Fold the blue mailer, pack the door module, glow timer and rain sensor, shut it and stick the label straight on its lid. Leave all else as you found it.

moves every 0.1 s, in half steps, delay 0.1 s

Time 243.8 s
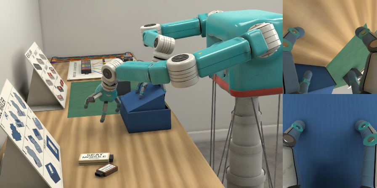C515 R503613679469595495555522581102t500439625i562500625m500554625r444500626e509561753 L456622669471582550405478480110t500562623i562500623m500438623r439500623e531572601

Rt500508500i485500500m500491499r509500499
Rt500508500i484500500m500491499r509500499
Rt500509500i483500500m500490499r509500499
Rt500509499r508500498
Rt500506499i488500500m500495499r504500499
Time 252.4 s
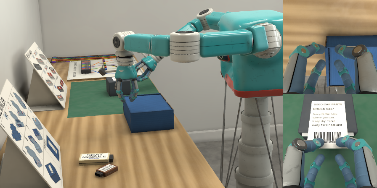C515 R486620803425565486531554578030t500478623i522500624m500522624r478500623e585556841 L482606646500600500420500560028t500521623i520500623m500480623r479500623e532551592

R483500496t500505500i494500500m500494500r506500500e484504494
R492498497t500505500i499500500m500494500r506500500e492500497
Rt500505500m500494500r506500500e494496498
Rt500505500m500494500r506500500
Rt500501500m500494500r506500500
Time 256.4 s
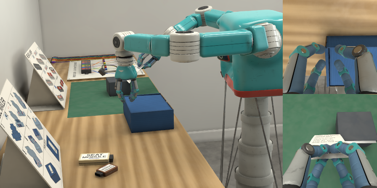C515 R494601778425564486532554578000t500493621i508500620m500506622r494500622e580552840 L482606646500600500420500560028t500521623i520500623m500480623r479500623e532551592

R502480374e392550438
R502480374500502500500e390544419
R510484374e395540406
R515488373500502500500e403534394
R519490375e414528384
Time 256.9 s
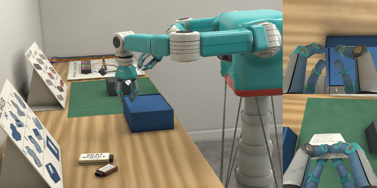C515 R495596740425565487533554577000t500493621i508500620m500506622r494500622e546565815 L482606646500600500420500560028t500521623i520500623m500480623r479500623e532551593

R520492374i496499498e424522372
R520492374500502500500i496499498e435514367
R520492374i496499498e446490368
R519492371i495499498e455454366
R520492374i495499498e468434368
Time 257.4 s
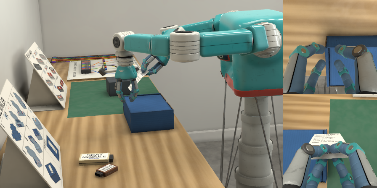C515 R499595709425565489535554577000t500493621i508500620m500506622r494500622e532567787 L482606646500600500420500560028t500521623i520500623m500480623r479500623e532551593

R520496384500502500500i495499497e484450374
R520500398i495499497e496464391
R518508430i495499497e502474425
R515512460i496499497e504486455
R510508485i496499497
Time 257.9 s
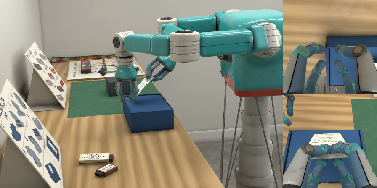C515 R504596680424564490535554577000t500493621i508500620m500506622r494500622e528554755 L482606646500600500420500560028t500521623i520500623m500480623r479500623e532550593

Ri496499497
Ri495499498
Ri496499498r511500493
R500498500i496499498 L503498502
R494506501i496499498 L506498516501500496500
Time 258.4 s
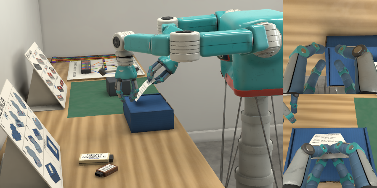C515 R504597679424564489535554577000t500493621i508500620m500506622r494500622e528554755 L482606646500600500420500560028t500521623i520500623m500480623r479500623e532551593

R489516502500502500500i496499498 L509500533500500493500
R487522506500504500500i496499498 L512502544501500491500
R489524505500504500500i496499498 L515504549502500489500
R502524504i496498498 L514502551502498489500
R515524503500502500500i496498498 L515502553502498489500
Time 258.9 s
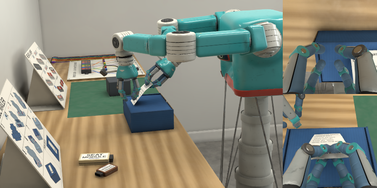C515 R501601680424564491537554576000t500493621i508500620m500506622r494500622e528557755 L485607655506600501420504560028t500521623i520500623m500480623r479500623e529552599

R521526504i496498498 L516502552502500489500
R521528502i496498498 L515504549502500489500
R521530502i496498498 L518510546502500489500
R516530501i496498498e502506494 L521516541501500491500
R512526501i496498498e500492493 L526526529
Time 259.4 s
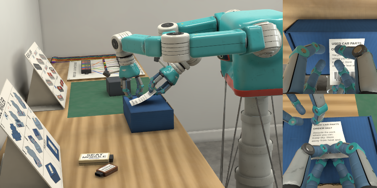C515 R506609681424564492538554575000t500493621i508500620m500506622r494500622e528562754 L489609668517599503421512560028t500521623i520500623m500480623r479500623e526554610

R509518501i496498498e500492493 L527532518
Ri496498498e501498496 L519532508
R503502499i496498498 L509526504
Ri496498498 L505520503
Ri496498498 L506524502
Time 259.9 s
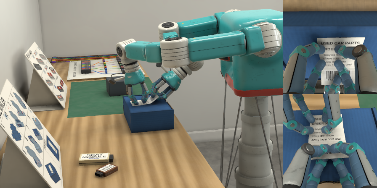C515 R507614681424564492537554575000t500493621i508500620m500506622r494500622e528561753 L494617673518598503421513560027t500520622i520500623m500480623r479500623e525559612

Ri496498498 L507526500i502500501
Ri495498498 L508526498t500503502i503500502
Ri496498498 L508526498t500501501i499500500m500505498r505500498
Ri495498498 Lt500496499i492500497m500512495r512500495
Ri496498498 Lt500492497i486500493m500518491r518500491
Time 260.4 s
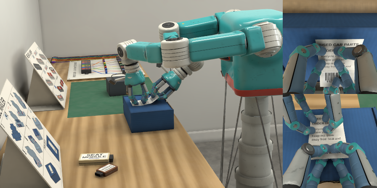C515 R507614681424564492537554575000t500493621i509500620m500506622r494500622e529561753 L493618673516599504420511560024t500518621i517500621m500480623r480500623e525559612

Ri496498498 Li487500494m500515492
Rt500495499i504500500 Lt500499501i494500498m500506497r506500497
Lt500505505i502500503m500498502r498500502
Rt500495500 L506512494t500507505i505500503m500495503r495500503
Rt500494500i504500500 Lt500508506i507500504m500494503r494500503
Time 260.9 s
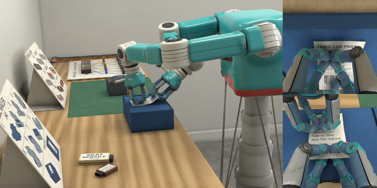C515 R507614681424564492537554575004t500489620i511500620m500506622r494500621e529561753 L494619674517598504421512560003t500508616i507500617m500492618r492500618e525560612

Rt500493500 Lt500509506i508500504m500493503r494500503
Rt500494501i504500500m500489493 Lt500509506i509500505m500493503r494500503
Rt500495502i504500500 Lt500510506i509500505m500494503r494500503
Ri507500502 Li509500505m500494503r494500503
Rt500498502i506500503 Li510500505
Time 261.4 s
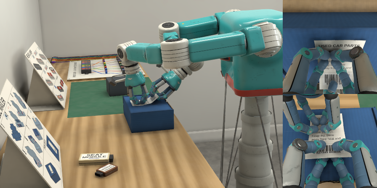C515 R507614681424564492537554575012t500481622i516500620m500506622r494500621e529561753 L494619674517598504421512560009t500509617i509500618m500487620r487500620e525560612

Ri504500502 Lr494500502
Rt500499501i502500502 Lt500510505m500494502
Ri501500501
Ri501500501
Li510500505m500495503
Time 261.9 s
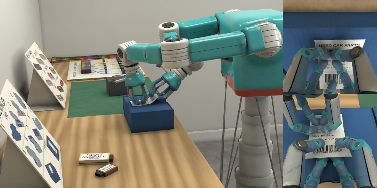C515 R507614681424564492537554575013t500479623i521500623m500506622r494500621e529561753 L494619674518598504421512560010t500510617i509500618m500486620r485500620e525560612

R504496501 L504520498
R509496501 L504522498
R513496502 Lr495500503
R519494503499500497500m500489493 L504524498m500495503
R525492502502498494500
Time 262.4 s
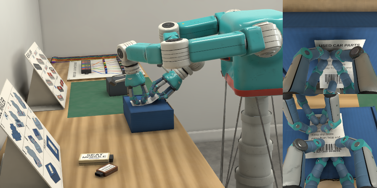C515 R508614681424564492537554575014t500479623i522500623m500506622r494500622e529561753 L494619674518598504421512560011t500510617i509500618m500485620r485500620e525560612

R527490503501498491500
R524490504501500491500 L503524495r496500502
R524490504503500492500
R521492502
hold
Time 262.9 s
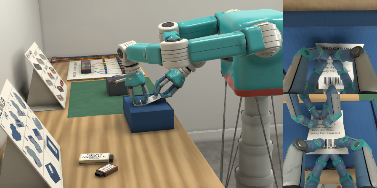C515 R512613682428569492540551576013t500479623i522500623m500505622r494500622e528561753 L494619674518598504421512560013t500510617i510500618m500484621r483500621e525560612

R512494501
hold
hold
hold
R496502499
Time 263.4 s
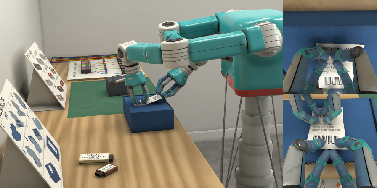C515 R515612682428569492540551576013t500479623i522500623m500505622r494500621e528561753 L494619674518598504421512560013t500510618i510500618m500484621r483500621e525560612

R494502498
R496502499
hold
hold
R503498499499500497500 L500524493498498499500
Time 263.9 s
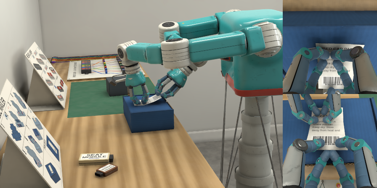C515 R514613682428569492540550576013t500479623i522500623m500505622r494500621e528561753 L494619674518598504421512560013t500510618i510500618m500484621r483500621e525560612

R507496500501500496500 L500524493498496499500
R511494502501500496500 L500524493498496499500
R513494502501500496500 L500524493498494499500
R513496502501500496500
R512496501501500496500
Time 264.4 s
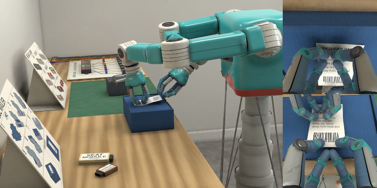C515 R517612682430571492542549576013t500479623i522500623m500505622r494500621e528561753 L494619674517598504419512558013t500511618i510500618m500484621r483500621e525560612

R504498501501500496500
R500498500
hold
hold
hold
R499480519503500485500m500504499r496500499 L503510492
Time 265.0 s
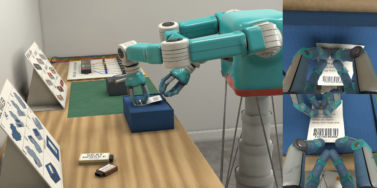C515 R518612683432573493543548577013t500479623i522500623m500505622r494500621e528561753 L494619674517598505419512557013t500511618i510500618m500484621r483500622e526560612

R501462542504500469500t500492500i508500500m500525502r476500502 L503496492t500510506i510500505m500496502
R498452571504500469500t500487500i513500500m500530502r471500502 L500486493498498499500t500510505i510500504m500496501r497500501
R495454593504500476500m500525502 L502482497i509500503m500497500r497500500
R485462608502500482500r486500500 L513486502498500503500m500498500r498500500
R473474612503500485500r495500500 L526492505498502511500
